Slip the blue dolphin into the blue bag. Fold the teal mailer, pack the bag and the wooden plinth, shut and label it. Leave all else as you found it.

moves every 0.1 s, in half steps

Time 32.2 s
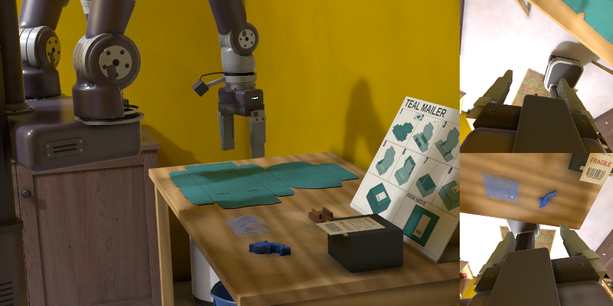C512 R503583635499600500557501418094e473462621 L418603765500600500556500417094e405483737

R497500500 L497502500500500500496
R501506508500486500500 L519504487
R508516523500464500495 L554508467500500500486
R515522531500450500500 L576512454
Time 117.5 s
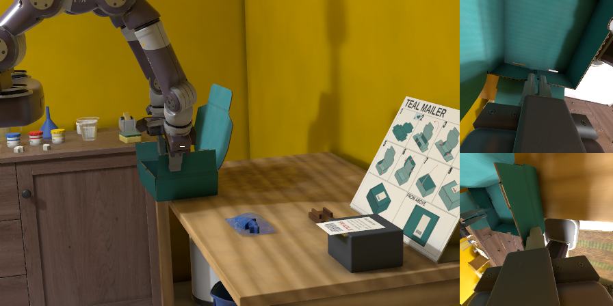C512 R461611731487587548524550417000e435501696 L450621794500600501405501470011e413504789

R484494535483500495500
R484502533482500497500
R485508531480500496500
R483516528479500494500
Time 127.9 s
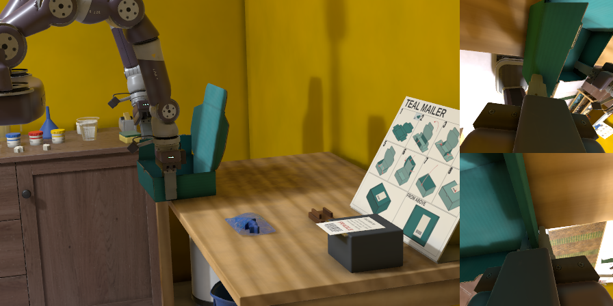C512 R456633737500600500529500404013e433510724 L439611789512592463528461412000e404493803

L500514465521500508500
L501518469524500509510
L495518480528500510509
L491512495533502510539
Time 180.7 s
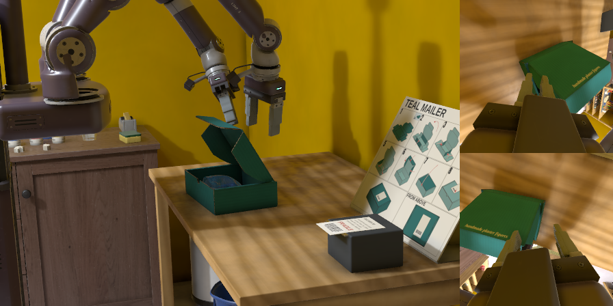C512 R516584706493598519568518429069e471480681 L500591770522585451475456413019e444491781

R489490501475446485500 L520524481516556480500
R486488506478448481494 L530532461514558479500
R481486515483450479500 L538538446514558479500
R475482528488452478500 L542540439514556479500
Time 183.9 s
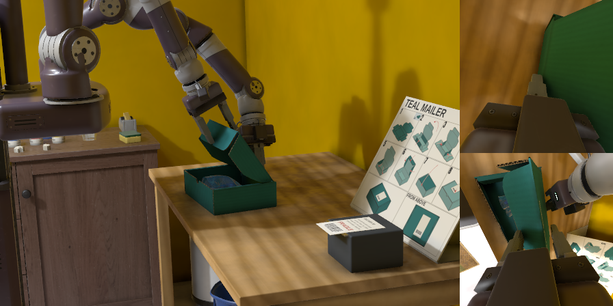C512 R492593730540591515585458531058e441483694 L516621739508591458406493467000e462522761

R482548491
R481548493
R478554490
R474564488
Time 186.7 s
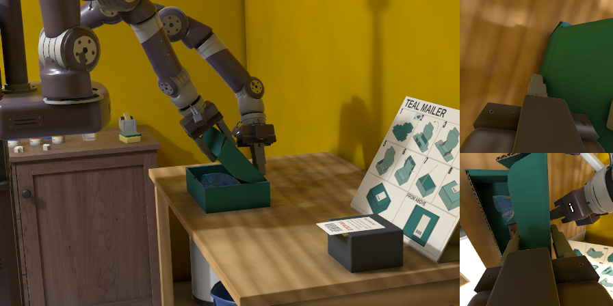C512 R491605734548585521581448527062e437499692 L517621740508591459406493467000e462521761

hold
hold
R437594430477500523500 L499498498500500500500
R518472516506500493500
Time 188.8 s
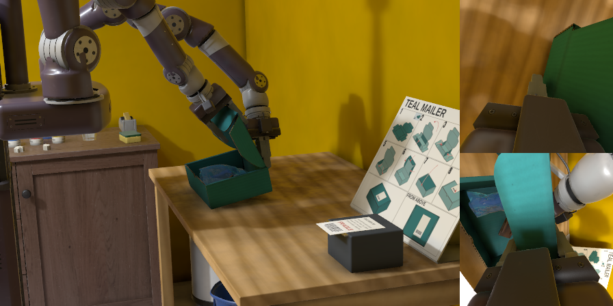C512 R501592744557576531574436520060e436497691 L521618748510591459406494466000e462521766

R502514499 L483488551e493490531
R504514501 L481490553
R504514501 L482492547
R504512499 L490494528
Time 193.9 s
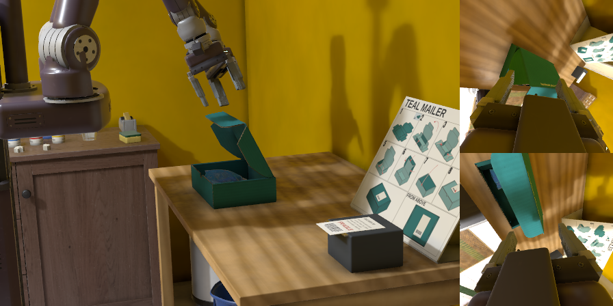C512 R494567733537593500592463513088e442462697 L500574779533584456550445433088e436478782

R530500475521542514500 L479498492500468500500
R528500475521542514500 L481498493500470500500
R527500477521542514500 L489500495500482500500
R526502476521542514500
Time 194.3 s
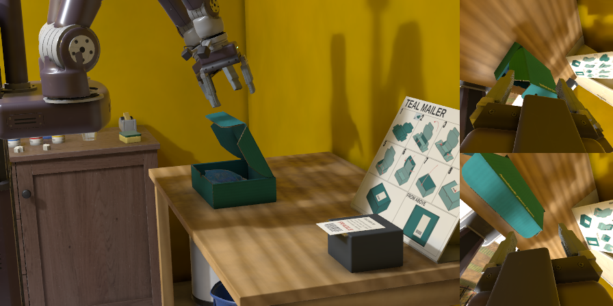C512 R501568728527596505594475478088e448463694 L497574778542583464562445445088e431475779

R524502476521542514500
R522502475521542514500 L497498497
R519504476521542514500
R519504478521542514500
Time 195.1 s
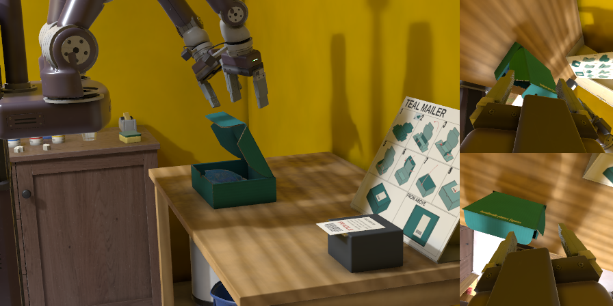C512 R510570720513596523563510423088e457466685 L497575778541584464563445445088e431475779

R511506482521542514500
R509506484521542514500
R506506485523542515500
R506506487523540515500
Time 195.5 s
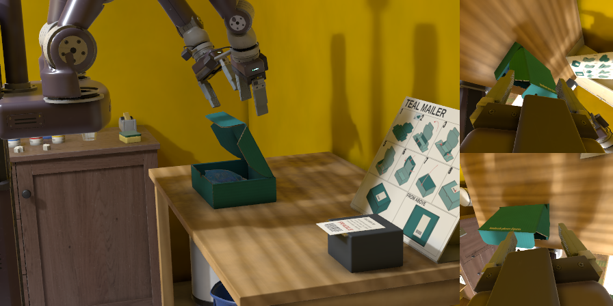C512 R512572717512593534533529410088e460467681 L497575778541584464563445445088e431475779

R505506489521540514500
R505508489520542516500
R505506491520542516500
R504504493521542514500
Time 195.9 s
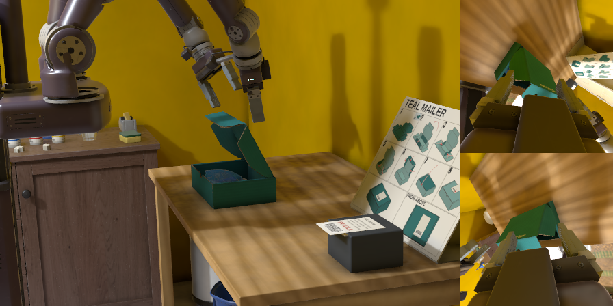C512 R514573716513589545500545411088e463469678 L497575778541584464563445445088e431475779

R504504495521542514500
R502510501519538514500 L499504496
R496536515512524508500 L501532482
R490560528 L506558466
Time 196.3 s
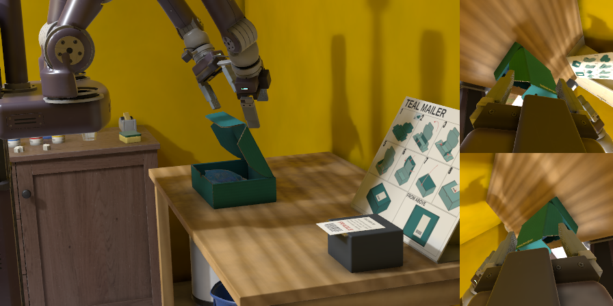C512 R515577717518584552473555421088e465472677 L497578776541584464563445445088e432476778

R487558532 L507558462
R487542532 L505542462
R485528531 L504526464
R483520529 L502520465
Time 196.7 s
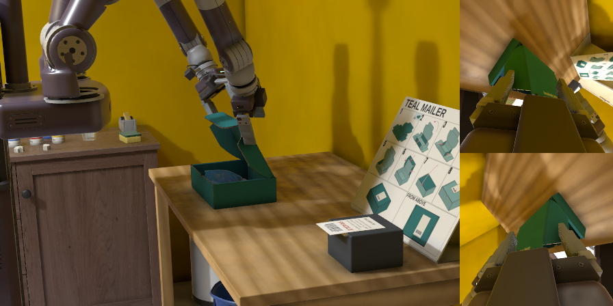C512 R512587724518584551472555421088e468479682 L499588769541584464563445444088e437483776

R485514525500496500500 L499514468500502500500
R485510523502492501500 L498510470498506499500
R483512524504490501500 L497514468496508499500
R480516526508492502500 L497516466494508500500
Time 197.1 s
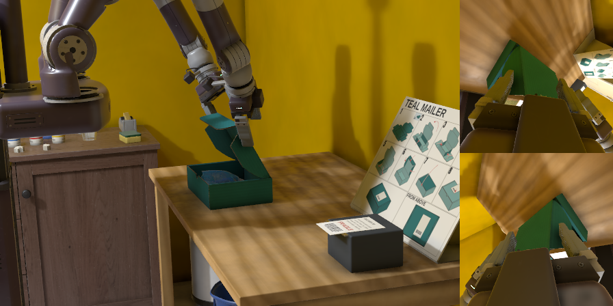C512 R511589726517585549478552417090e468480685 L498589766540585466560448439090e438483774

R483516524509496505500 L499516468490504499500
hold
L500514471
hold
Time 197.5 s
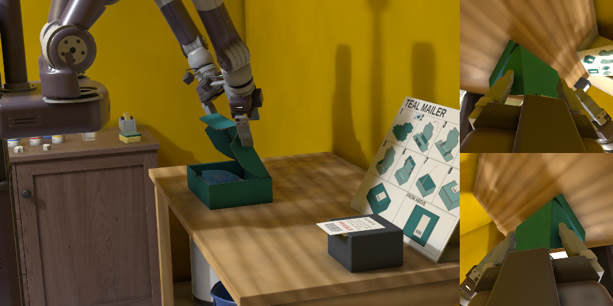C512 R510589727516586548481550416090e468480686 L498589766538586466558449436091e438483773

L499514473
hold
hold
hold
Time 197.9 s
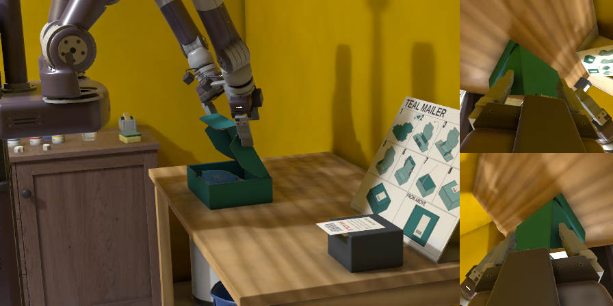C512 R510589727516586548481550416090e468480686 L498589765538586466558449436090e438483773

hold
hold
hold
hold
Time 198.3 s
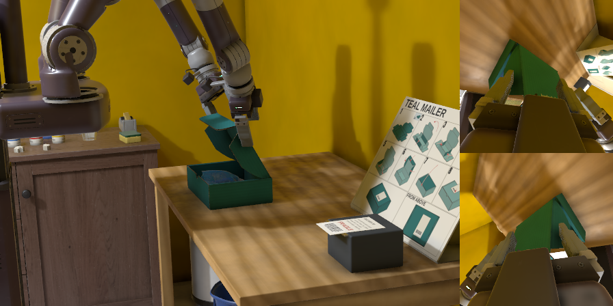C512 R510589727516586548480550416090e468480686 L498589765538586466558449436090e438483773

hold
hold
hold
hold
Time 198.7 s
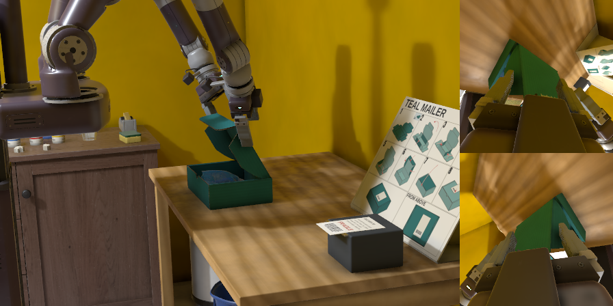C512 R510589727516586548480551416090e468480686 L498589765538586466558449437090e438483773

hold
hold
hold
hold
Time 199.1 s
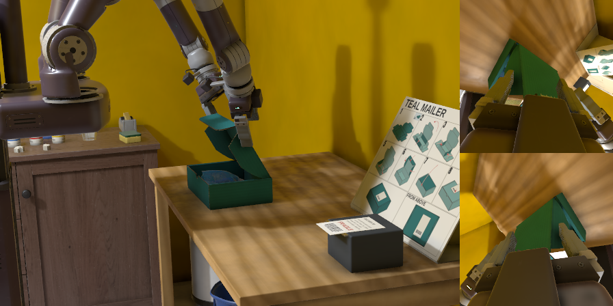C512 R510589727516586548480551416090e468480686 L498589765538586466558449437090e438483773

R490506512 L499506483
R492502506 L496502491
R496496501 L497498497
R495492495 L495492503
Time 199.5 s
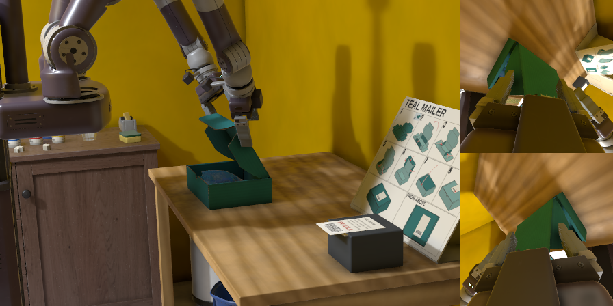C512 R510589727514585550479552417088e468480685 L497589765538585463558447438088e438483774

R499494483 L492492514494498498500
R502496471 L487496523
R503498468 L487498525
R503500468 L487500523
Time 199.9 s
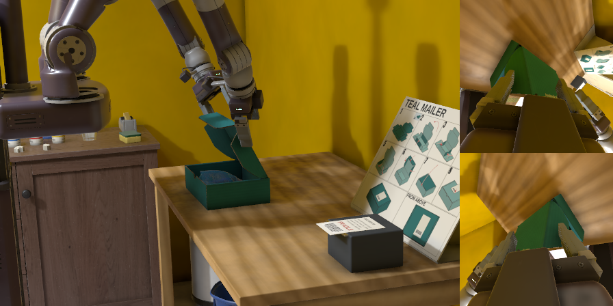C512 R510588722514584553478555419088e469480681 L495588770539584461558445440088e436483777

R500500479 L492500514
hold
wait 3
R499500498
hold
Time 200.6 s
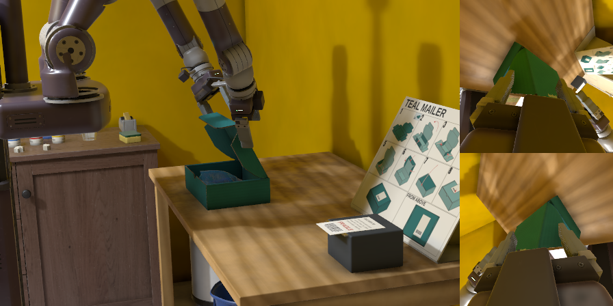C512 R510588720514584553478555419088e469479679 L495589772539584461559445440088e436483779

hold
R495510490 L491510502
R490520483500498500500 L482520503500498500500
R489522488 L484520498
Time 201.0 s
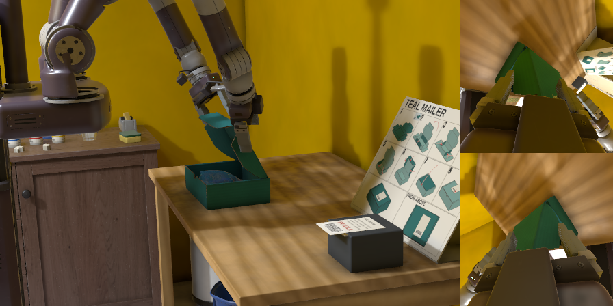C512 R509591718514584553479555419088e470481679 L493591772539584461559445441088e436485779

R490518499 L489516488
R491510502 L495510490
hold
L499498498
hold
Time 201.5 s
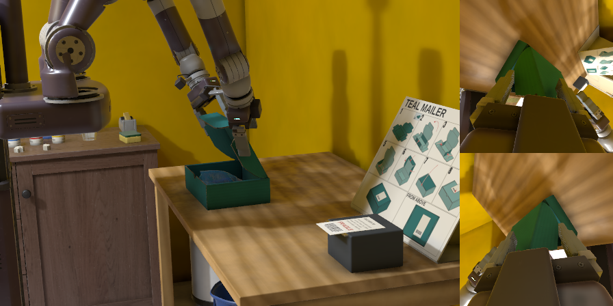C512 R508593718514584553479554419088e470482679 L492593771539584462559445441088e436486779

hold
hold
R498500501 L499498496
R498498506 L502496492
R498496508 L503496488
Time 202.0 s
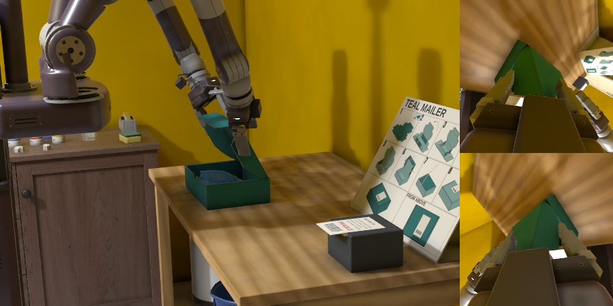C512 R508593719514584553479554419088e470483680 L493593770539584462559445441088e436486778

R498494508 L504496487
R497494510 L504494487
R499494510 L503494488
R500496508 L503494488
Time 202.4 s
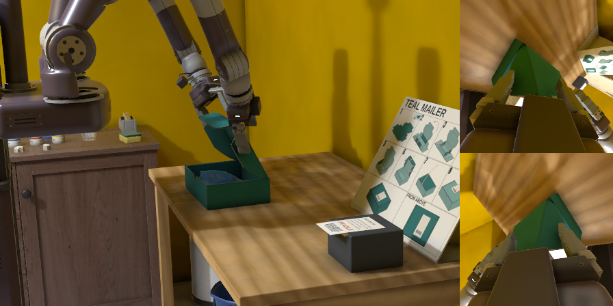C512 R508592722514584553479554419088e469482681 L494592768539584462559445441088e436485777

R498496508 L505494489
R498494508 L505494489
R500494508 L503496488
R499496510 L503494488
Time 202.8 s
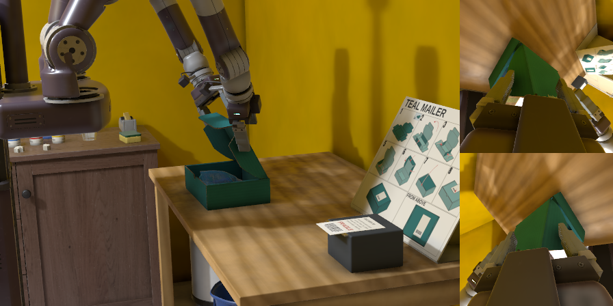C512 R508591724514584553479554419088e469481682 L495591766539584462559445441088e437485776

R497496510 L503494488
R498494508 L505494489
R500494508 L506494487
R499494510 L504494487
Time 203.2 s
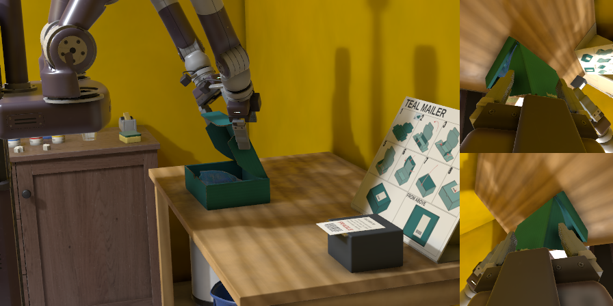C512 R508590726514584552479554419088e468481684 L496590764539584462559445441088e437484774

R497494510 L503494488
R498496506 L502496492
hold
hold
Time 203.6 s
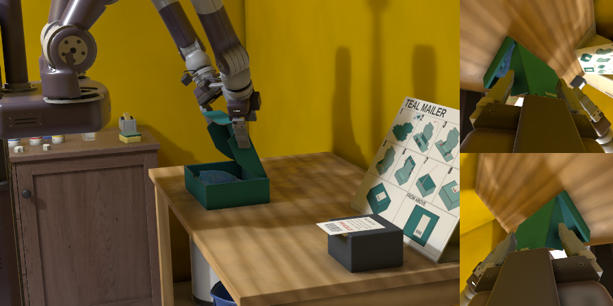C512 R508590727514584552479554419088e468481684 L497590763539584462559445441088e437484774

R486504498502494501500 L488504490500506500500
R476510497502486501500 L479510486500512500500
R472514496501484498500 L476514483500514500500
R471518498500486500500 L476516483500514500500
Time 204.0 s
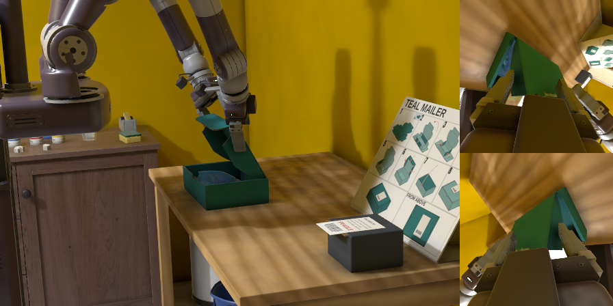C512 R504592727509584554487554417088e468482684 L493593761536584459554446436088e437485774

R473522499502486501500e515516504 L477520485500514500500
R473526499502486501500e517520505 L477526485498514499500
R472532496e515522506 L475532485
R473536494500496500500e509526505 L475536487500504500500e504516501
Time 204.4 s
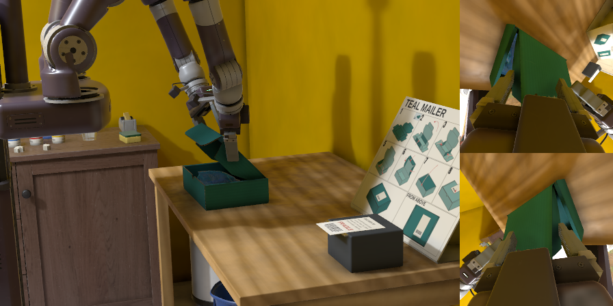C512 R499599727505584554493555417088e471485685 L488599758533584456549445432088e438489774

R472540490 L473540492
R473546484 L470546498
R478548475 L469548508
R484548468 L470548516
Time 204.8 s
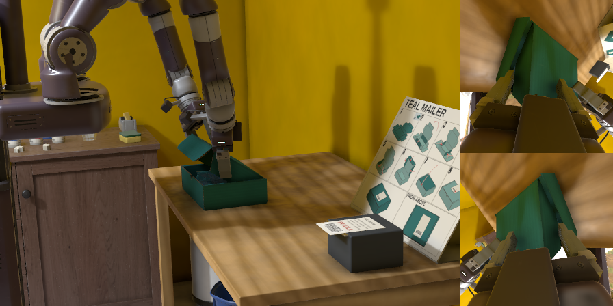C512 R494609723505584554494555416088e473493685 L482609759532584456548445431089e439496776

R489548466 L473548521
R494540469 L479540521
R518492488 L507504519
R545440509 L544452513
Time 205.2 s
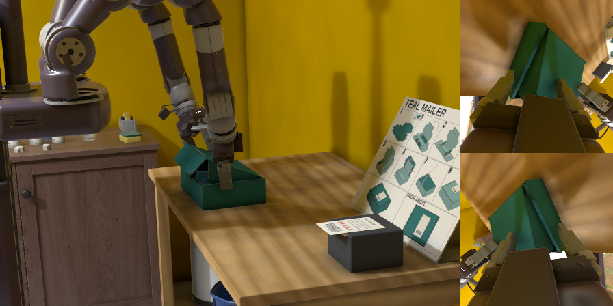C512 R496611719505584555494555417088e476498681 L482612764532583455548445432088e439500780

R560412509 L557414518
R557410498 L549408525
R547406482 L531404536
R535408471 L515408542
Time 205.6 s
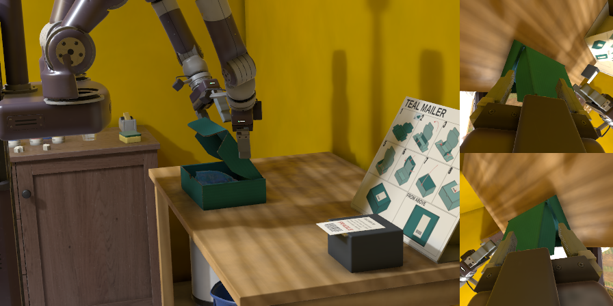C512 R507592718505584554494555417088e473484679 L491592771532584456548445432088e438487780

R517440476 L504440528
R505478489 L500476508
hold
hold
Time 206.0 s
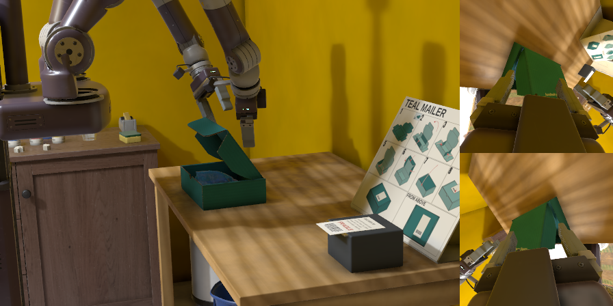C512 R509587716504584554494555417088e471479676 L491587773532584456548445432088e436483781

hold
hold
hold
R498498499 L499496498
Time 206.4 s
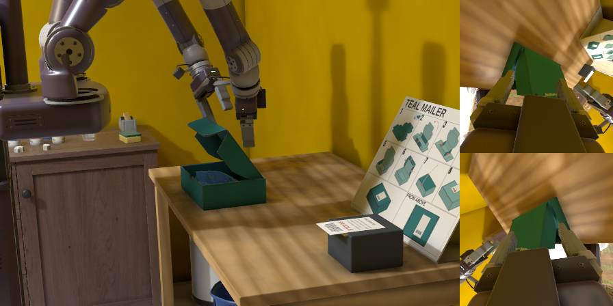C512 R509587716504584555494555417088e471479676 L491587773532584456548445432088e436483781

hold
L499498498
R497498497
hold
R497496497495488496500 L501500502504512495494
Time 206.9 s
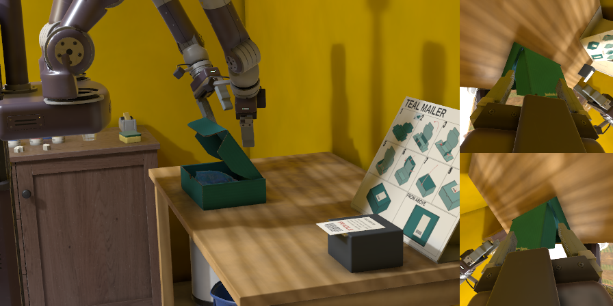C512 R509587716504584554495554416088e471479676 L491587773532584456547445431086e436483781

R495490496484466491500 L507506510508536488500
R493486496475450487493 L510510517512554481479
R490486497471444485500 L511510520514558479500
R488486497471442485494 L512510518514558479480
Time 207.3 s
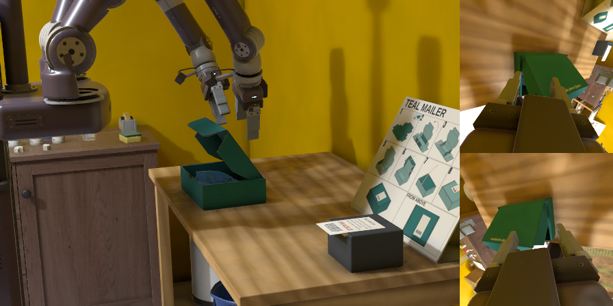C512 R507584716496592538531537413075e469477680 L494589777525584451509448415047e439487784

R491484495473442486500 L512510518512558479500
R493484496473444486494 L512510516512556479479
R491484495471444485500 L515510515515556477500
R488484497471444485494 L516516501515558477480
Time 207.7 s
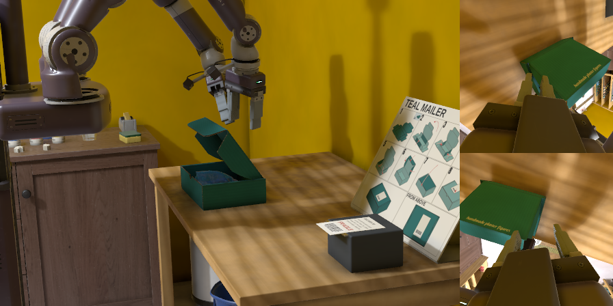C512 R506581715495599516569515429063e465474686 L497592781518585450463459417005e443493787

R487486502473444484500 L522524481514558479500
R487488511476446483495 L530530461514556479500
R483488522478450481500 L537536444512556479500
R476488533483454479500 L539538436512558479500
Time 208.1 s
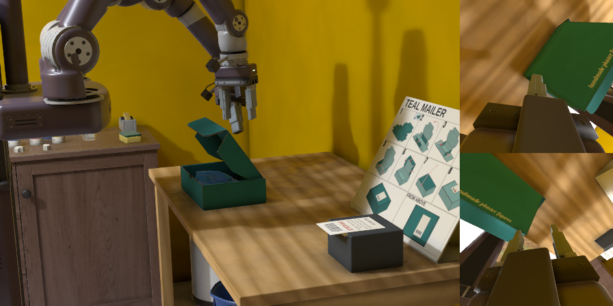C512 R502579719506600499591494460058e459471693 L504599772509587452426474439000e450501783

R471488542488454478500 L538540434515558477500
R469490549488454476500 L538542434513552477500
R468490553490456476500 L534546431512546481500
R466492553490456478500 L528552433508534486500
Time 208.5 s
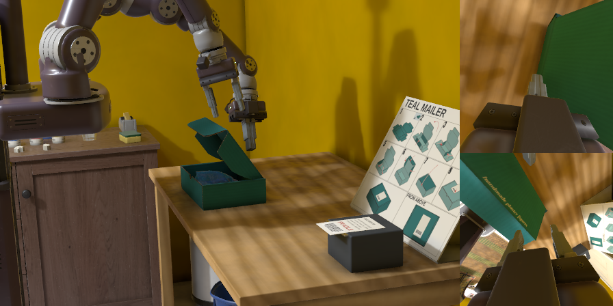C512 R496577730525597495597475494058e450469699 L512609758504590457405491470000e457511773

R467492551490456476500 L516560436505518491500
R465492550490456476500 L502558449
R460492551490456476500 L489546466
R468492541493466481500 L487528482
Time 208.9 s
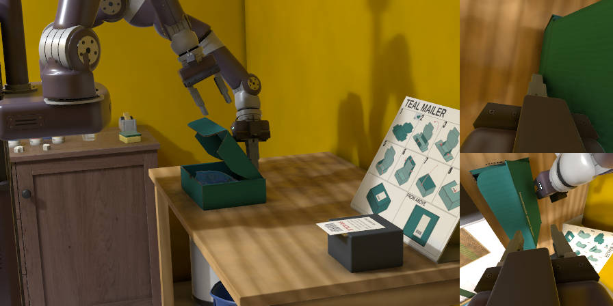C512 R488575741542591499587459527058e441469705 L512621749504591458403493475000e460520767

R484496518 L492510491
hold
L499500496
R499500496500498500500
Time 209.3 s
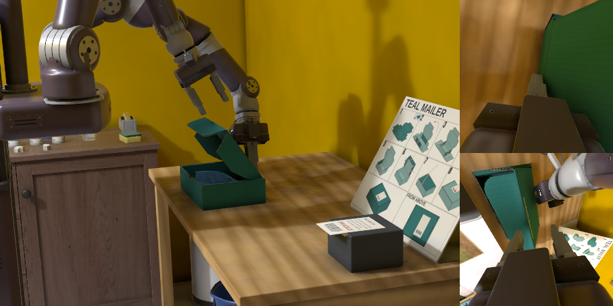C512 R488575742544590500586458530058e439469706 L512622748505591458404493475000e460521767

hold
R497498497500500500500
R495508496
R491528495500502500500
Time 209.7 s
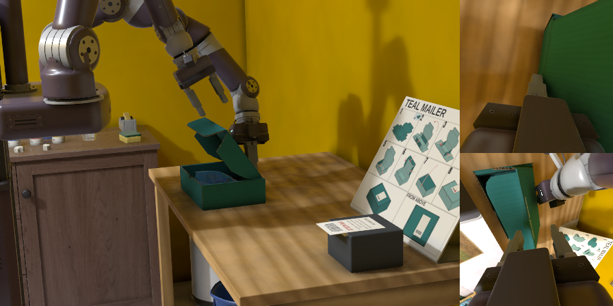C512 R487577742544590500586458530058e439469706 L512622748505591458404494474000e460521767

R490540497
R492540498e512524524
R496534499e514522523
R501532498
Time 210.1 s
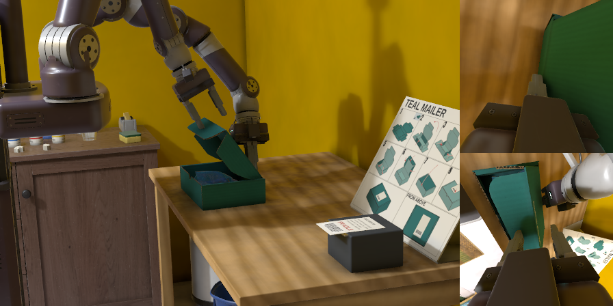C512 R486585742544590499586458530058e441474711 L512622748505591458404494474000e460520767

R501534498
R497534497
R495536496
R493538496
